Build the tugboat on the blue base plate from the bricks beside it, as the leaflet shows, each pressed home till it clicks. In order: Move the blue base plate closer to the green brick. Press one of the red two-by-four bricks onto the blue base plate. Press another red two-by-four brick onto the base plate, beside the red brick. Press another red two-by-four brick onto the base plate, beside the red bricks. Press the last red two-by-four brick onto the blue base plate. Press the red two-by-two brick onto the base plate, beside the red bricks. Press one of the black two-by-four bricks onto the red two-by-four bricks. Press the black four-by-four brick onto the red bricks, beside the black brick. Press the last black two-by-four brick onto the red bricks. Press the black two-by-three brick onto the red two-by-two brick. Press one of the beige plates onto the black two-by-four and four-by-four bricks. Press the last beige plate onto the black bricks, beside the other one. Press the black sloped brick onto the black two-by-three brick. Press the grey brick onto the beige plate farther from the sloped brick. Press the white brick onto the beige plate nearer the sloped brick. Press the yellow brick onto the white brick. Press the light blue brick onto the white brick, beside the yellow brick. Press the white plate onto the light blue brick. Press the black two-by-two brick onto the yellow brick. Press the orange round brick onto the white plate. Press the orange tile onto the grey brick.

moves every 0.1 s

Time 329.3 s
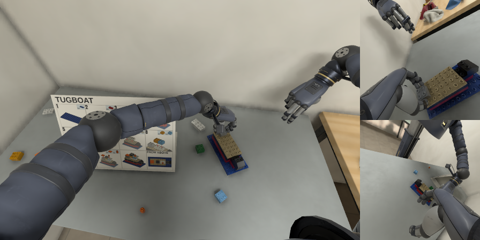C553 R606622347500600500414500449058t515509625i524581626m506584625r490540566l478539559e622566286 L544647347503600500406503467035t515479624i524429625m507429624r490457556l478458551e453582302

Rt500504500i500496500m500495500 L500492500t500505500i500495500r500501504l500501503
R498501500t500503500m500497500 L500484500t500502500m500496501r500502507l501502506
R489503502t500504500 L498475499500499500500i500498500l500500503e491483507
R478506504500499500500t500499500 L495467497500497500500r500500504l500500503
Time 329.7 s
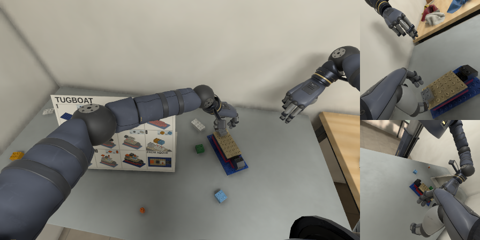C553 R602623347500600500414500449051t515513625i524579626m506579625r490540566l478539559e621566286 L543639346503600500406503466043t515483624i524425625m507424625r490460563l478460556e450578304

R467509507500498500500t500505499i500497499m500496499r500500499 L489461492500496500500r500500502l500500502
R459511508500498500500t500502500i500500499m500499500r500501500 L483458488500495500500r500500502
R453512509500498500500t500505500i500498500m500498500r500500499 L476459483500494500500
R451513510500498501500t500500501i500502500m500502500r500500501 L471463479499493501500r500500502l501500501
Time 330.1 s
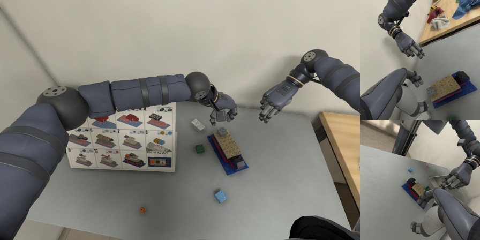C553 R584628351500600500416500446046t515516624i524578625m506577625r490540565l478539559e616570291 L535621340503600501409503458043t515482624i524424625m507424625r490459565l478460558e437567307

R450513510500498501500t500499500 L467468476499493501500e461478499
R450514510500497501500i500501500 L465472474499494500500e460479496
R450514510500497501500 L463476473499494500500l500501501
R450513510500497500500 L461478473499493501500
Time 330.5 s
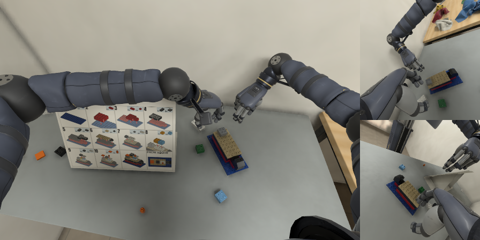C553 R562635356499600499418498442049t515515624i524579625m506579625r490540566l478539559e606576300 L519609329503600501414503449043t515482624i524424625m507424625r490459566l479461559e419559305

R450514510500497500500e470508520 L459481473499492501500
R450514510500498501500 L457485474499492501500
R450513510500498501500 L455488476499493501500
R450514510500497500500 L454491478499493501500
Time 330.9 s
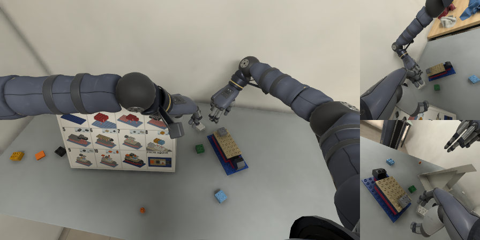C553 R539641360498600498421497439049t515515624i524579625m506579625r490540566l478539559e591580308 L500602318502600501421502439043t515482624i524424625m507424625r490459566l479461560e401555298

R453516510500497500500 L452496481499492501500e459493472
R458518509 L450499484499492501500
R467521507501499500500e463505509 L450502487499493501500
R476524504501498501500e466504506 L450506490499493501500
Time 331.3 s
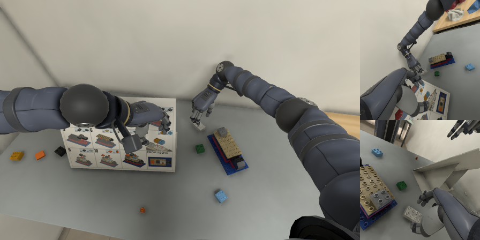C553 R523650364498600498423497437049t515515624i524579625m506579625r490540566l478539559e573584314 L478602311501600501429501430043t515482624i524424625m507424625r490459566l479461560e382553283

R487525502 L449510492500493501500
R496524501500500500500 L449512494500493501500
R500518500 L451514497499493501500
R500512500 L451516499499493500500
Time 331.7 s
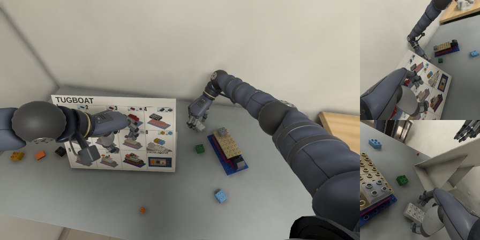C553 R520659364498600498423497436049t515515624i524579625m506579625r490540566l478539559e563586315 L456608309501600500437501422043t515482624i524424625m507424625r490459566l479461560e368555260

R500506500 L451517500500493500500
R500502500 L452517500500494501500
L456515500500495501500
L462513500500496500500
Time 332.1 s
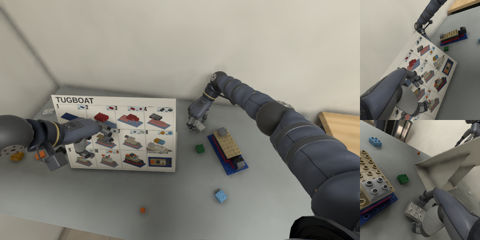C553 R520660364498600498423497436049t515515624i524579625m506579625r490540566l478539559e561587315 L435615309500600501444501417043t515482624i524424625m507424625r490459566l479461560e361555240

L470511500499497500500
L478508500499498501500
L488504501500498501500
L496501500
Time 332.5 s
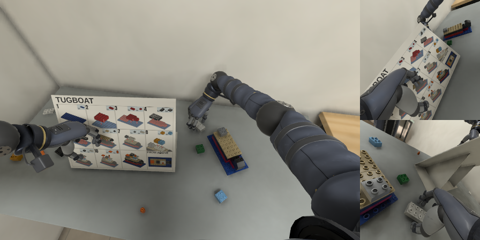C553 R520660364498600498423497436049t515515624i524579625m506579625r490540566l478539559e562587315 L427618309500600500447500415043t515482624i524424625m507424625r490459566l479461560e360554232

L500500500500500500500
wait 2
Rt500505500i500496500m500496500
R501500499i500495500
Rt500505500m500495500
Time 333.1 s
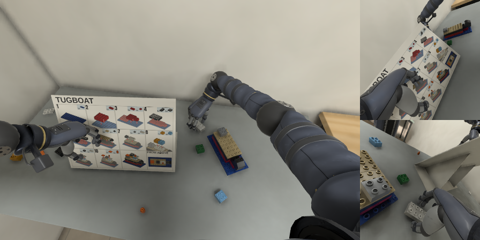C553 R520660364498600498423497436043t515518624i524576625m506576625r490540566l478539559e562587315 L427618309500600500446500416043t515482624i524424625m507424625r490459566l479461560e360554232

Rt500504500i500495500m500496500
Rt500504500i500495500m500496500
R499499500t500504500m500496500
Rt500504500i500495500m500496500
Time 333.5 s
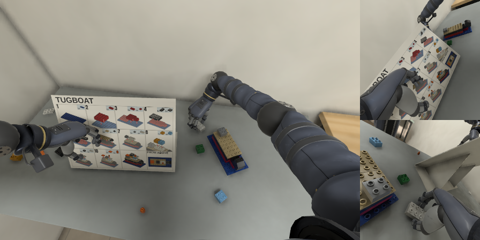C553 R521660364498600498423497436033t515522624i524570625m506571625r490540566l478539559e562587315 L427618309500600500446500416043t515482624i524424625m507424625r490459566l479461560e360554232

Rt500504500i500495500m500496500
Rt500504500m500496500
Rt500499500i500501500m500496500
Rt500506499i499497500m500498500
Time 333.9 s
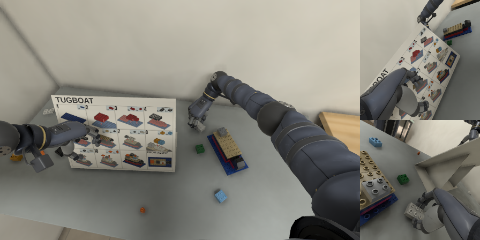C553 R520660364498600498423497436029t515523625i524567626m506568625r490540566l478539559e562587315 L427618309500600500446500416043t515482624i524424625m507424625r490459566l479461560e360554232

Rt501518496i499491498m500494498r500500497l501500498
Rt503529491i498486496m500489496
Rt503531489i498485495m499487494r500500497l501500497
Rt503531489i498483495m499485494r500500497
